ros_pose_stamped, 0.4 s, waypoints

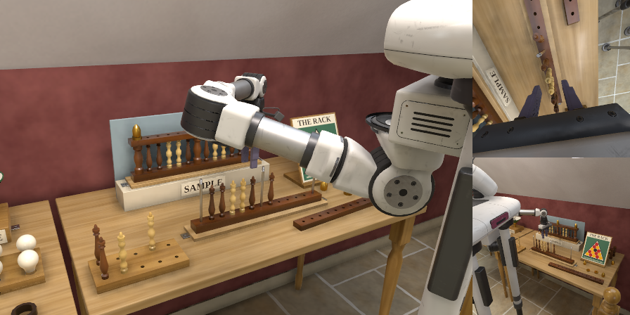R 697 -196 206, 1 0 -100, -92 39 -1, 40. Base. Camera 81 684 635, 56 -74 -36, -79 -61 3
pose: {position: {x: 0.6967, y: -0.1957, z: 0.2061}, orientation: {x: -0.552, y: 0.834, z: -0.003, w: 0.002}}
gripper: {position: 0.0399}
base: {forward: 0.0000, left: 0.0000, turn_left: 0.000}

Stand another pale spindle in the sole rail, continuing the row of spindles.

pose: {position: {x: 0.7381, y: -0.0500, z: 0.2070}, orientation: {x: -0.552, y: 0.834, z: -0.001, w: 0.002}}
